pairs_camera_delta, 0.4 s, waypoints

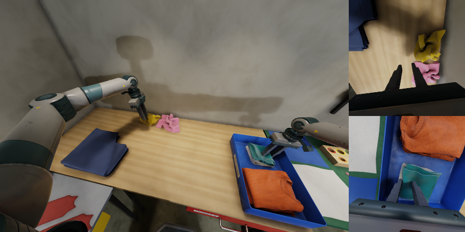R 561 231 700, -13 74 66, -98 -20 4, 34. L -207 5 816, 17 77 62, 17 -64 75, 34. Base. Camera 678, 0 -76 -65

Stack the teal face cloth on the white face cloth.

R: position x=-8 y=-1 z=+1 rotation rx=+0.8 ry=-2.5 rz=+2.9 grip=-12 | L: position x=+0 y=+0 z=+0 rotation rx=+0.0 ry=+0.1 rz=-0.1 | base forward=+0 left=+0 turn_left=+0.0
